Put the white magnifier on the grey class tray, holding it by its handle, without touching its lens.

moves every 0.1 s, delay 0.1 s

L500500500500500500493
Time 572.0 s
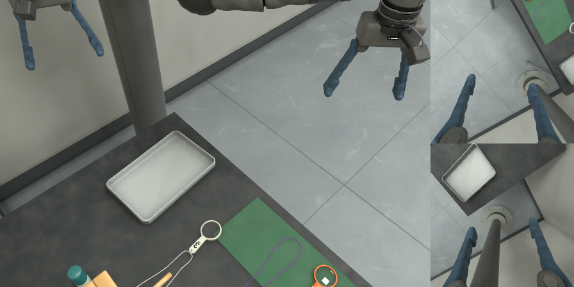C551 R424615403500600500405500469124e341549419 L576623384500600500400500508124e496573400

L495501497499501500500
L488503492498503500479
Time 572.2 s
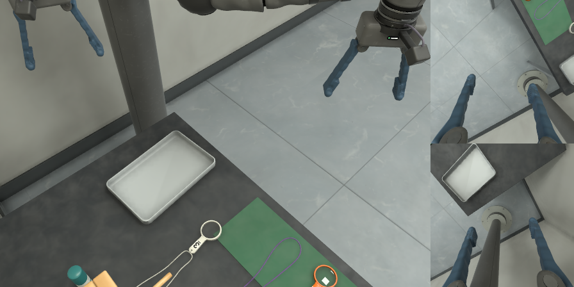C551 R424615403500600500405500469124e341549419 L576623384500600500400500508124e495573400

L476505484496505500500
L465508475494507501462
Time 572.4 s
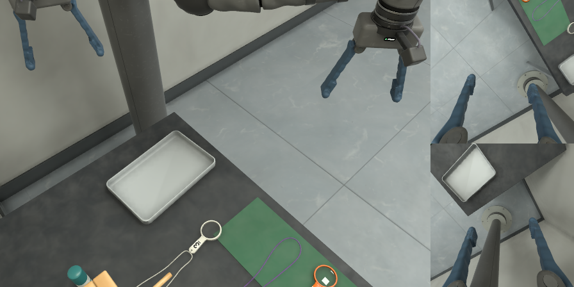C551 R424615403500600500405500469124e341549419 L573624382500600498401500511108e492574400

L455511469493509501500
L449514465492511502483
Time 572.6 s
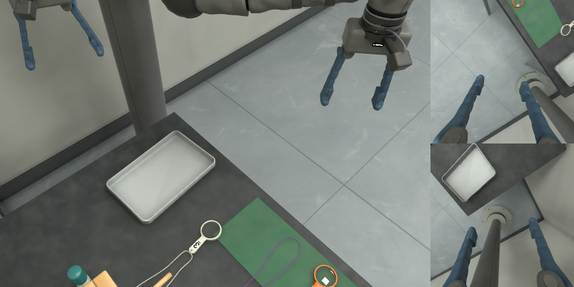C551 R424615403500600500405500469124e341549419 L566626377499600494401500516086e486575400

L445517463491512502500
L444519462491512503481
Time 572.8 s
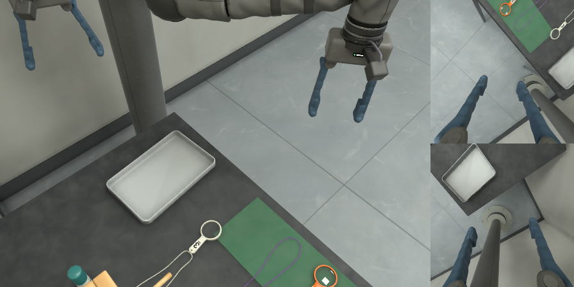C551 R424615403500600500405500469124e341549419 L557628371498599489403500523070e479578401

L444520462491512503500
L445521462491512503481
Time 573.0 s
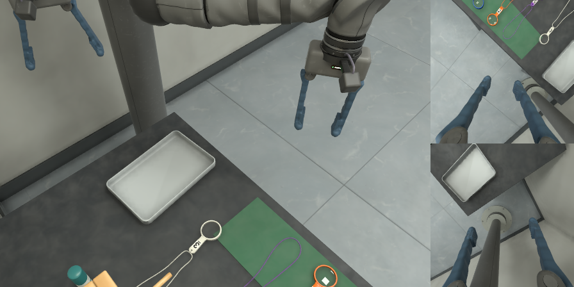C551 R424615403500600500405500469124e341549419 L547632365495599484404500529053e472581402

L445523463491512504500
L445524463491512504488e471517510
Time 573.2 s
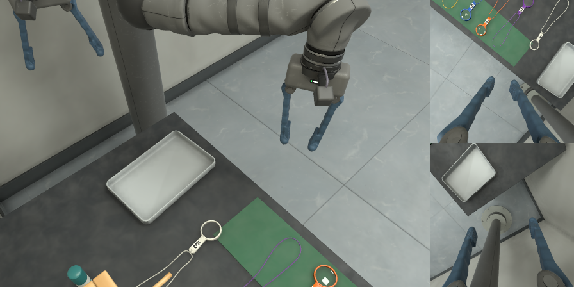C551 R424615403500600500405500469124e341549419 L538635358493598480407500536036e467584404

L446526464491512505500
L446527464491512505500
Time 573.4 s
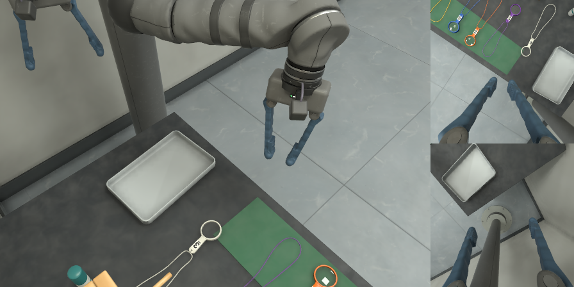C551 R424615403500600500405500469124e341549419 L529640352489596476410500543026e462587406

L447529465491511505500
L448530465491511505500
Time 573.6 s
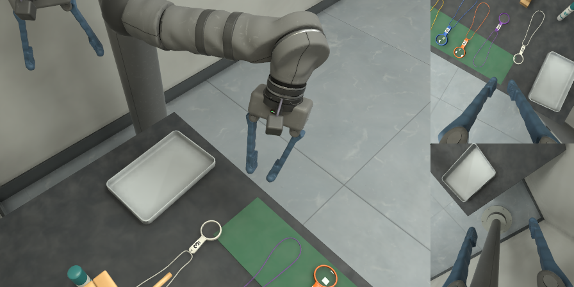C551 R424615403500600500405500469124e341549419 L520645346484595472413500549026e459590407

L449532466491511505500
L450535467491512505500
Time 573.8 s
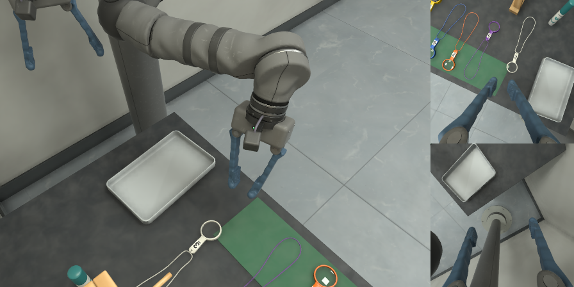C551 R424615403500600500405500469124e341549419 L511650340479593469416500554026e457594409

L453536469492511505500
L457536472492511505500
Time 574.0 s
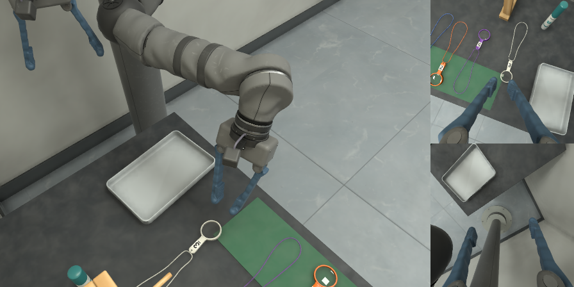C551 R424615403500600500405500469124e341549419 L502656335474591466420500560026e455598411

L466531478494509505500
L476526484495507504500
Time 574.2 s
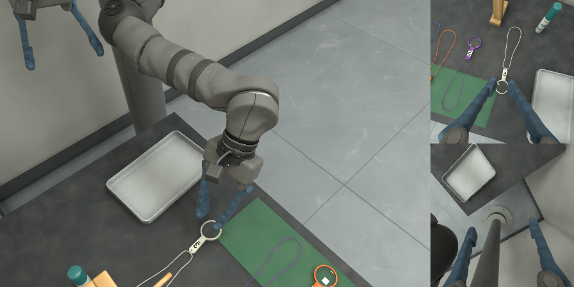C551 R424615403500600500405500469124e341549419 L496662331469589465424500565026e456601412

L486516490
hold
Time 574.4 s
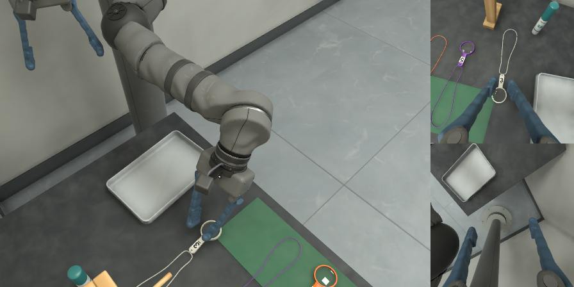C551 R424615403500600500405500469124e341549419 L493666328467587464426499567026e456603412

hold
L500500500499500500500
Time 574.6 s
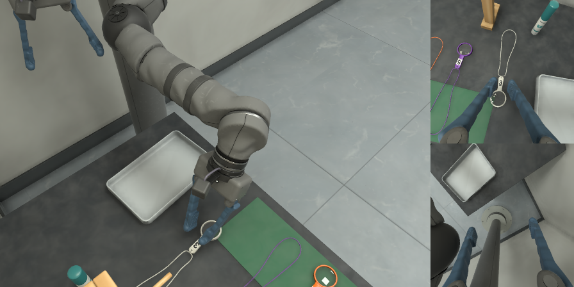C551 R424615403500600500405500469124e341549419 L492666328466587464426500567026e456603412

hold
hold
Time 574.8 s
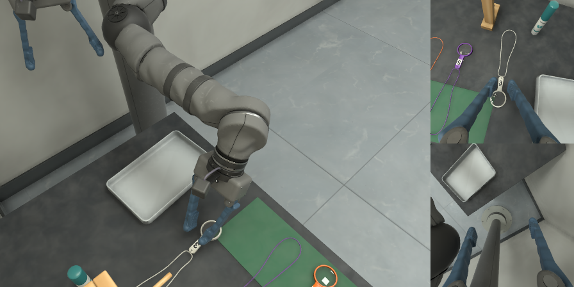C551 R424615403500600500405500469124e341549419 L492666328466587463426500567026e456603412

L499508497
L498516495
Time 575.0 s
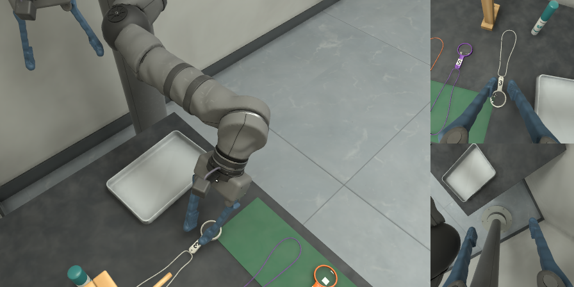C551 R424615403500600500405500469124e341549419 L492666328466587463426500567026e456603412

L497524494
L496525494
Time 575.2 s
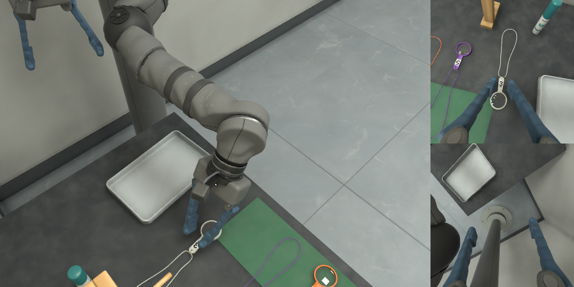C551 R424615403500600500405500469124e341549419 L491670327466587463426500568026e457605412

L496522495
L497517496499500500500
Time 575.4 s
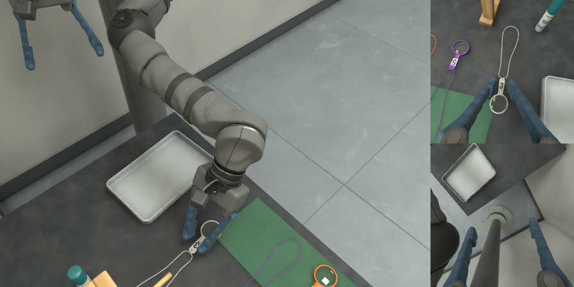C551 R424615403500600500405500469124e341549419 L491675326466587464426500568026e459607412

L498510498
hold
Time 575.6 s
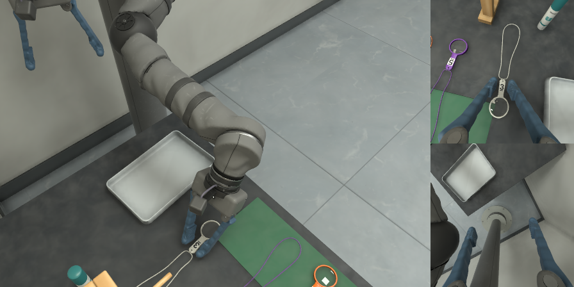C551 R424615403500600500405500469124e341549419 L490676325466586463426500568026e459607413

hold
L500503500500500500490
L500502500500500500490
L500502500500500500490
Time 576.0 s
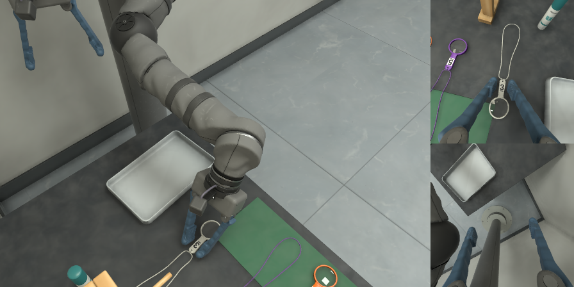C551 R424615403500600500405500469124e341549419 L490676325466586463426500568026e459607413

hold
hold
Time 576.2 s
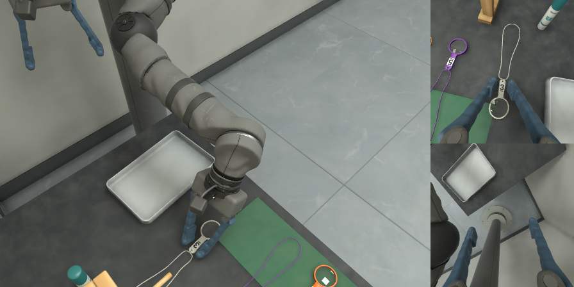C551 R424615403500600500405500469124e341549419 L490677325466586463426500568016e459608413

L500502500500500500495
hold
L500502500500500500494
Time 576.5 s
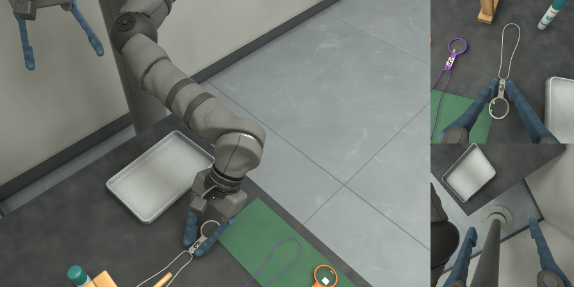C551 R424615403500600500405500469124e341549419 L490677325466586463426500568016e459608413

hold
hold
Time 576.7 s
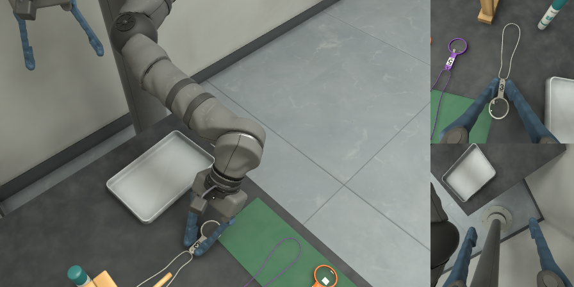C551 R424615403500600500405500469124e341549419 L490677325466586463426500568014e459608413

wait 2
Le499494498
Le498483494
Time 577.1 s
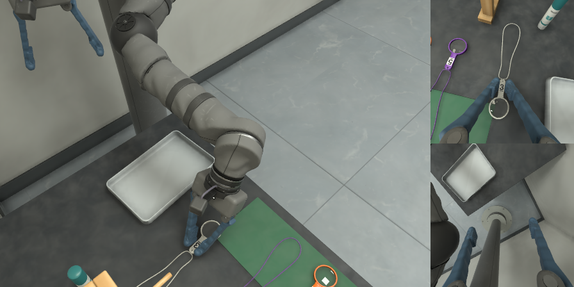C551 R424615403500600500405500469124e341549419 L490677325466586463426500568014e459607412

Le498473491
Le500467489
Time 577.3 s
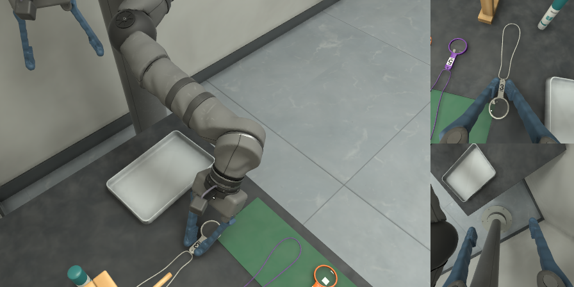C551 R423615403500600500405500469124e341549419 L490677325466586463426500567014e459603411

Le502465489
Le505465489
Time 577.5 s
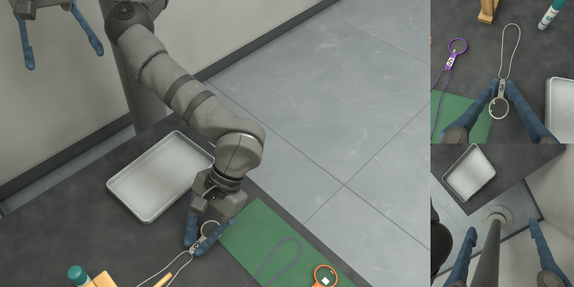C551 R423615403500600500405500469124e341549419 L490677325466586462426500567014e459597409

Le507465490
Le510466490
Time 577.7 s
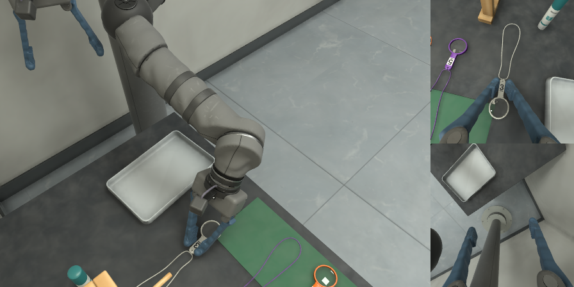C551 R424615403500600500405500469124e341549419 L490677325466586463426500568014e460591407

Le513466491
Le515467491
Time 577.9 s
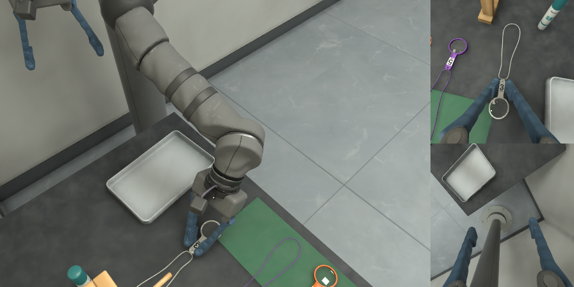C551 R423615403500600500405500469124e341549419 L490677325466586463426500568014e461585406

L500501500e517468492
L500495501500502500500e514473494
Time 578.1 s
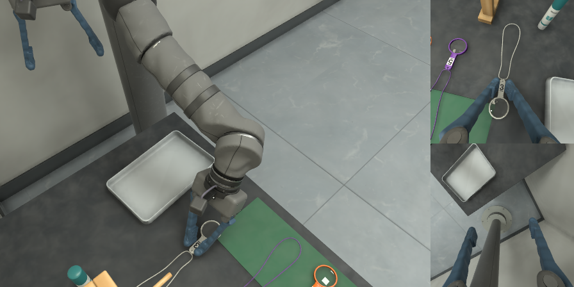C551 R424615403500600500405500469124e341549419 L490677325466586463426500568014e464580404

L499487502500504500500e508477497
L497472503500508500500
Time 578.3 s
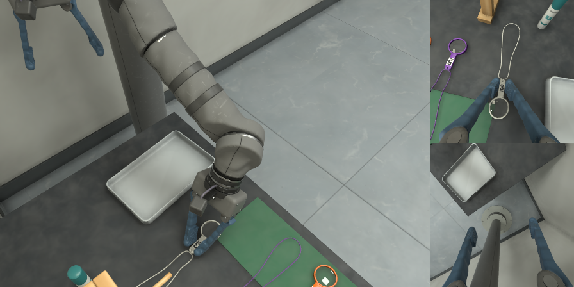C551 R424615403500600500405500469124e341549419 L490676326465586463428500569014e466576404

L496459505500511500500
L492448509500514500500
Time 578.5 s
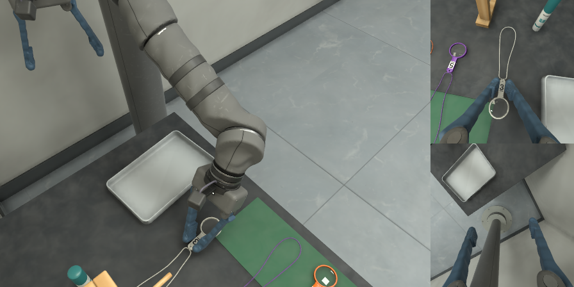C551 R424615403500600500405500469124e341549419 L489669326464586465431501573014e466571404

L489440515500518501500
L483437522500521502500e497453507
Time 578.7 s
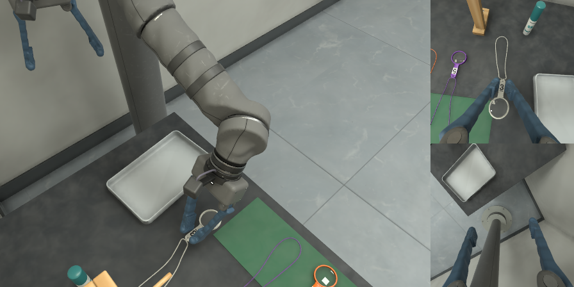C551 R424615403500600500405500469124e341549419 L488660328461586468438501579014e464565405

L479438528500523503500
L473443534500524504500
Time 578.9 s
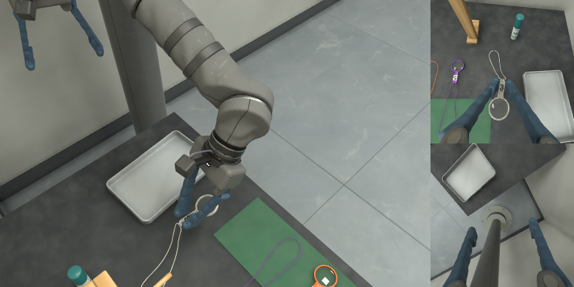C551 R424615403500600500405500469124e341549419 L485649333456585473449501586014e463556406

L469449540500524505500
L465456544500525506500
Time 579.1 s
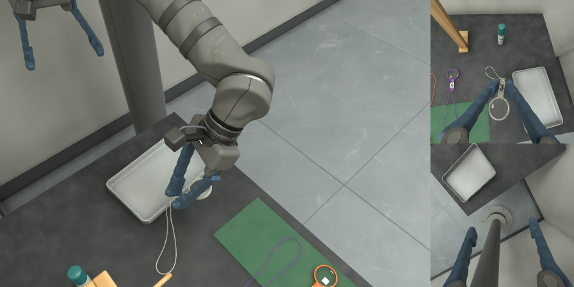C551 R424615403500600500405500469124e341549419 L480640339451584478461501592014e461549409

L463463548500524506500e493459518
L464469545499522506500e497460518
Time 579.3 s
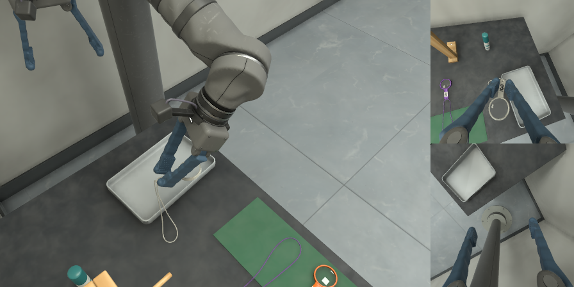C551 R424615403500600500405500469124e341549419 L474634347446583485474500597014e459542412

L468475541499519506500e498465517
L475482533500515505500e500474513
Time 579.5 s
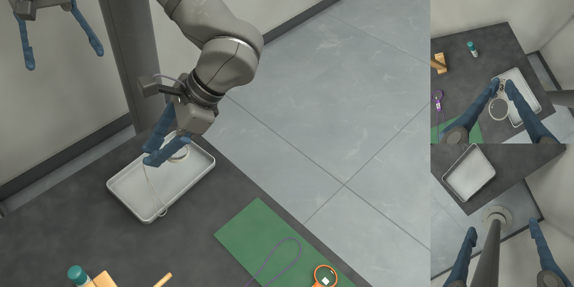C551 R424615403500600500405500469124e341549419 L468629354442581490485501599014e459535415

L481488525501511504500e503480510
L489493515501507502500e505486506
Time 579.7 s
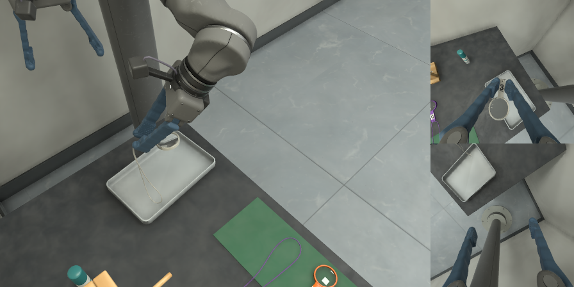C551 R424615403500600500405500469124e341549419 L464627359439579495492501600014e459532417

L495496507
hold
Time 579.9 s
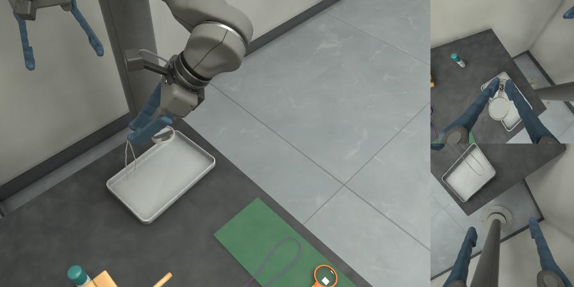C551 R424615403500600500405500469124e341549419 L463626361438579497495500600014e460530418

hold
hold
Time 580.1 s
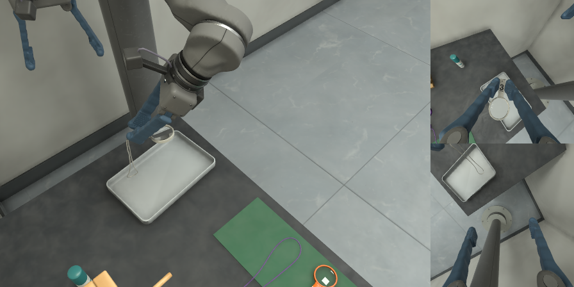C551 R424615403500600500405500469124e341549419 L463626361438579497496500600014e460530418

hold
hold
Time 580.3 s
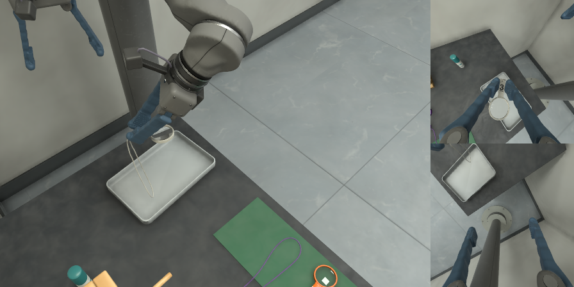C551 R424615403500600500405500469124e341549419 L463626361438579497496500600014e460530418

hold
hold
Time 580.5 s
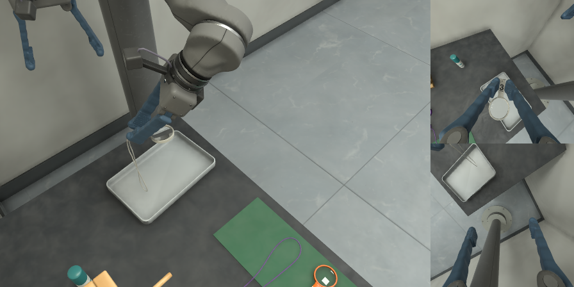C551 R424615403500600500405500469124e341549419 L463626361438579497496500600014e460530418

hold
hold
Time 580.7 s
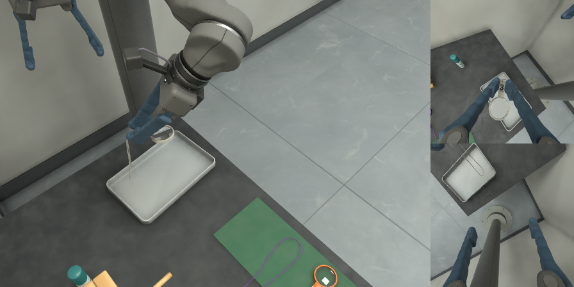C551 R424615403500600500405500469124e341549419 L463626361438579497496500600014e460530418

hold
hold
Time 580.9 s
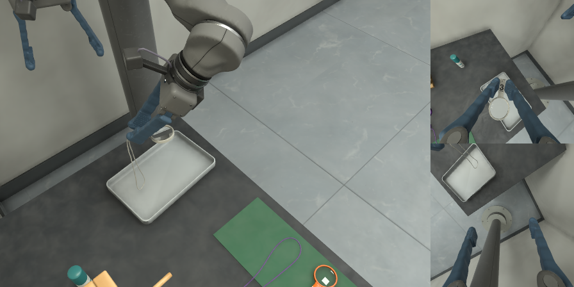C551 R424615403500600500405500469124e341549419 L463626361438579497496500600014e460530418

hold
hold
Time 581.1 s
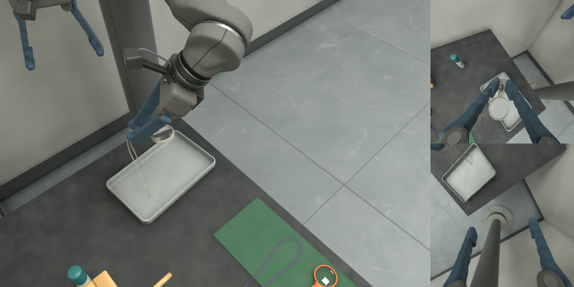C551 R424615403500600500405500469124e341549419 L463626361438579497496500600014e460530418

hold
hold
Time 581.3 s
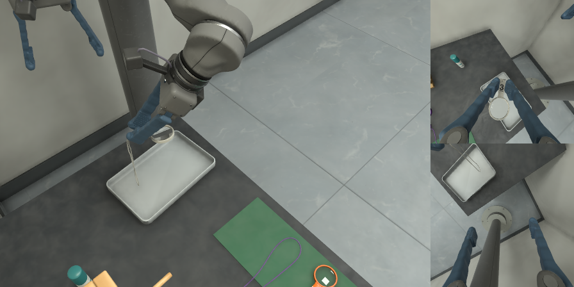C551 R424615403500600500405500469124e341549419 L463626361438579497496500600014e460530418

hold
hold
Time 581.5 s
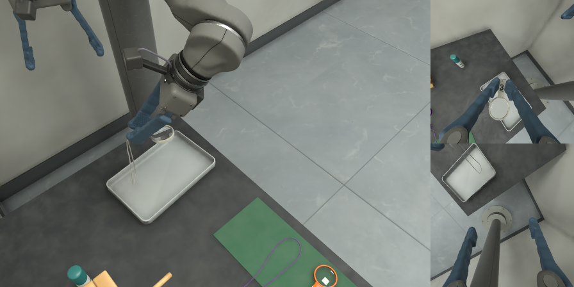C551 R424615403500600500405500469124e341549419 L463626361438579497496500600014e460530418

hold
hold
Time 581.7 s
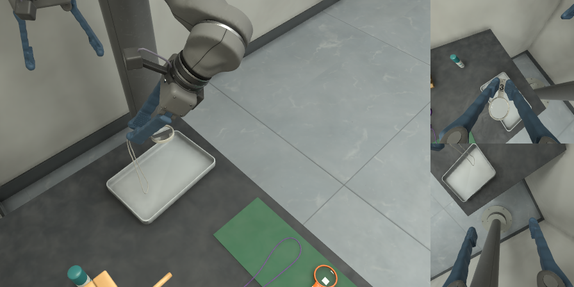C551 R424615403500600500405500469124e341549419 L463626361438579497496500600014e460530418

L500509500500500501500
L500520501
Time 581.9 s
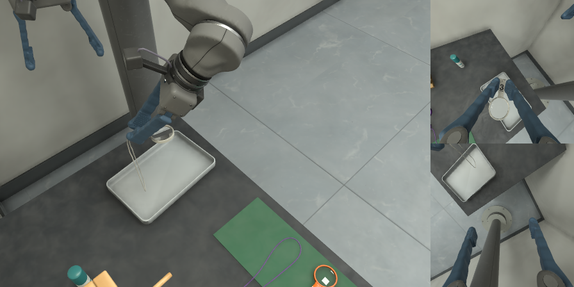C551 R424615403500600500405500469124e341549419 L463626361438579497496500600014e460530418

L502536504500500503500
L505546509
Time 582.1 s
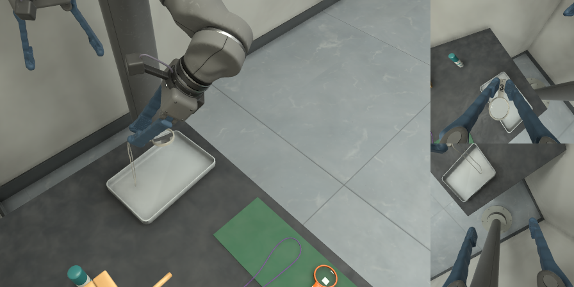C551 R424615403500600500405500469124e341549419 L463631361437578497496500600014e461533416

L511554517499500502500
L514557525499500501500e514525484
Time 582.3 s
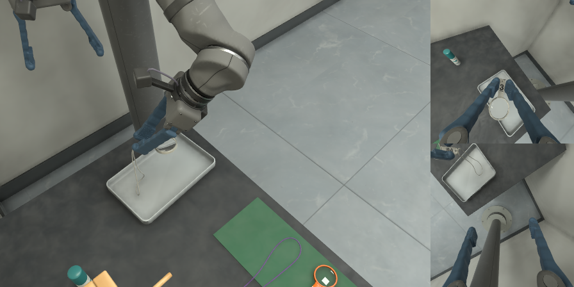C551 R424615403500600500405500469124e341549419 L465640363436577497496500600014e462537413

L518558530
L519557532
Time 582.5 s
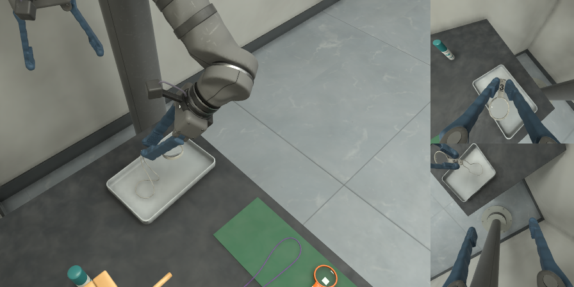C551 R424615403500600500405500469124e341549419 L467650368435576497496501600014e465541410

L517555530
L515551526
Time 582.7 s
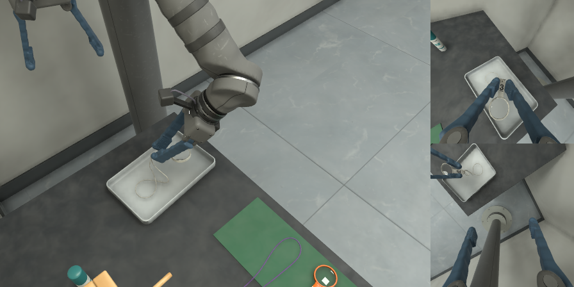C551 R424615403500600500405500469124e341549419 L470659373435576497496501600014e468547407

L510542518
L506534510
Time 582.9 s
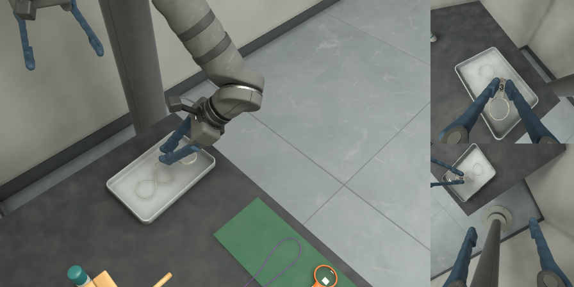C551 R424615403500600500405500469124e341549419 L473667377435576497496500600014e470552405

L502525504
L501519501
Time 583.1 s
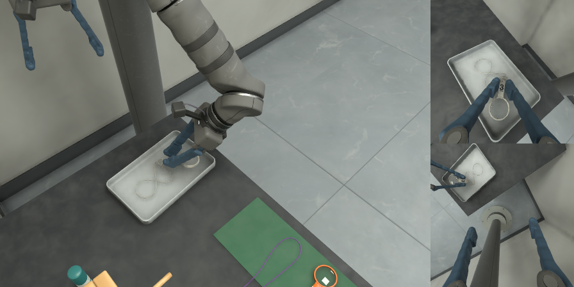C551 R423615403500600500405500469124e341549419 L473672378435576497496500600014e471556404

L500511500
hold
